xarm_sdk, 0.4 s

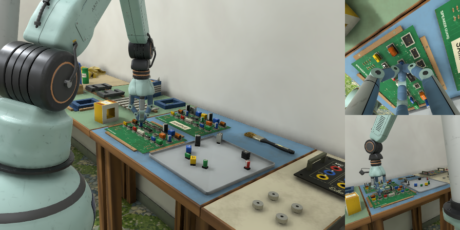R 332 340 41, 1 1 -100, 63 -77 0, 0, tips 0 -7 146, 6 3 147, -7 3 147. Base. Camera -108 -641 411, 48 82 -31, 87 -49 3
arm.set_servo_cartesian([331.5, 339.6, 41.1, -179.9, -0.7, 39.3])
arm.set_gripper_position(0)
arm.move_thumb(0.0, -6.9, 146.3)
arm.move_index(5.9, 3.1, 146.6)
arm.move_middle(-6.9, 3.0, 146.5)
base.move(0.0, 0.0, 0.0)

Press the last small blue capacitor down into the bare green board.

arm.set_servo_cartesian([330.6, 331.6, 54.4, -180.0, -0.2, 37.4])
arm.set_gripper_position(47)
arm.move_thumb(0.0, -12.8, 146.4)
arm.move_index(11.1, 6.2, 146.6)
arm.move_middle(-11.2, 6.1, 146.6)
